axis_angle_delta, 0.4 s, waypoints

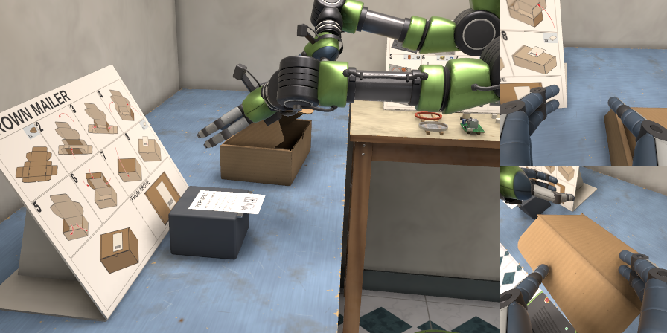R 522 -34 972, 42 52 -74, 76 -65 -2, 100, tips 0 -59 145, 12 58 147, -12 58 146. L 635 184 933, 83 -6 -56, -7 -100 1, 70, tips 0 44 146, 12 -43 147, -12 -43 147. Base. Camera 280 1172 1252, 26 -90 -35, -96 -28 -1

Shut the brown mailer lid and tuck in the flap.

right position: 0.0 0.0 0.0; rotation: 0.94 0.33 -0.04 0.1; gripper: 10.1; thumb: 0.0 0.0 0.0; index: 0.0 0.0 0.0; middle: 0.0 -0.1 0.0
left position: 4.5 -12.1 -3.1; rotation: -0.02 0.93 -0.38 24.0; gripper: 7.0; thumb: 0.0 0.0 0.0; index: 0.0 0.0 0.0; middle: 0.0 0.0 0.0
base: 0.0 0.0 0.0
